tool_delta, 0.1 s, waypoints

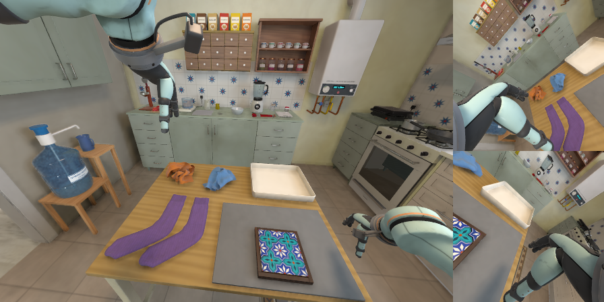R 390 442 275, -1 100 0, 33 1 94, 81, tips 12 -10 103, 18 89 104, 3 89 105. L -114 95 302, 0 100 0, 13 0 -99, 81, tips 13 10 103, 18 -89 104, 3 -90 105. Base. Camera 622, 1 48 88, 100 -2 0

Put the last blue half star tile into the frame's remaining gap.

R486509493500499504500t500500500i500500500m500500500 L500499500 B500499500
